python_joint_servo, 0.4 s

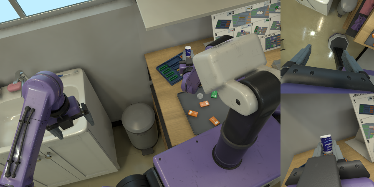R joints 108 -10 5 91 -115 -90 -166, 661 -256 928, 89 -45 -3, -45 -89 0, 31. L joints 159 80 60 120 9 -158 -67, 340 341 1205, 0 0 -100, 0 -100 0, 94. Torso joints 768. Base. Camera -71 197 1827, 56 -12 -82, -39 -91 -14
right.servo_j([1.891, -0.167, 0.087, 1.581, -1.999, -1.570, -2.892])
right.gripper.move(0.031)
left.servo_j([2.768, 1.390, 1.049, 2.091, 0.160, -2.762, -1.164])
left.gripper.move(0.094)
torso.move(0.768)
base.move(0.000, 0.000, 0.000)

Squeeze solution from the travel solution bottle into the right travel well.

right.gripper.move(0.001)
